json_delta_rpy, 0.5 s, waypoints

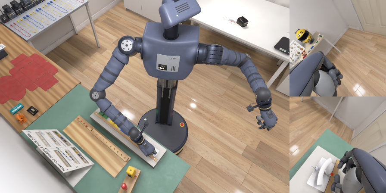R 455 -53 100, -6 1 -100, 49 87 -2, 7, tips 17 31 106, 18 63 107, 6 44 74, -10 40 66, -22 39 59. L 301 566 343, 0 0 -100, -75 -67 0, 0, tips 21 -44 80, 18 -47 124, 6 -44 74, -10 -40 66, -22 -38 60. Base. Camera 897 37 1444, -53 -12 -84, -17 98 -3

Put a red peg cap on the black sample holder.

{"right": {"position": {"x": -14.3, "y": -50.2, "z": 36.4}, "rotation": {"roll": 0.0, "pitch": -0.4, "yaw": -7.0}, "grip": 0.00, "thumb": {"thumb_x": 0.9, "thumb_y": 3.5, "thumb_z": -1.0}, "index": {"index_x": 0.5, "index_y": -3.7, "index_z": -1.1}, "middle": {"middle_x": 0.0, "middle_y": -0.3, "middle_z": -0.5}, "ring": {"ring_x": 0.0, "ring_y": 0.0, "ring_z": 0.1}, "little": {"little_x": 0.3, "little_y": -0.2, "little_z": -0.8}}, "left": {"position": {"x": -0.1, "y": -0.1, "z": 0.1}, "thumb": {"thumb_x": 0.8, "thumb_y": -0.3, "thumb_z": 0.1}, "index": {"index_x": -0.7, "index_y": -1.8, "index_z": 1.0}, "middle": {"middle_x": -0.1, "middle_y": 0.4, "middle_z": -0.5}, "ring": {"ring_x": -0.1, "ring_y": 0.7, "ring_z": 0.5}, "little": {"little_x": -0.1, "little_y": -0.4, "little_z": 0.5}}}
